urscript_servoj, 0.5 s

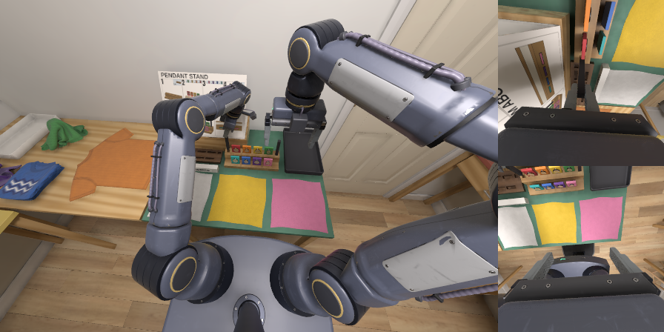R joints -30 14 9 86 -18 93 40, 370 -75 421, 0 0 -100, 0 -100 0, 110. L joints -15 58 -3 56 -36 79 -66, 619 168 193, 0 34 -94, -100 0 0, 13. Torso joints 556. Base. Head 5 55. Camera 45 6 759, 57 5 -82, 9 -100 0
servoj([-0.5305, 0.2399, 0.1519, 1.5065, -0.3063, 1.6227, 0.7009]) # right
rq_move(0) # right
servoj([-0.2637, 1.0077, -0.0572, 0.9761, -0.6368, 1.3796, -1.1436]) # left
rq_move(225) # left
set_torso([0.556])
set_base([0.000, 0.000, 0.0000])
set_head([0.0886, 0.9591])

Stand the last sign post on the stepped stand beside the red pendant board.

servoj([-0.2593, 1.0118, -0.0579, 0.9829, -0.6380, 1.3675, -1.1403]) # left
rq_move(255) # left
set_base([0.000, 0.000, -0.0001])
set_head([0.0891, 0.9579])
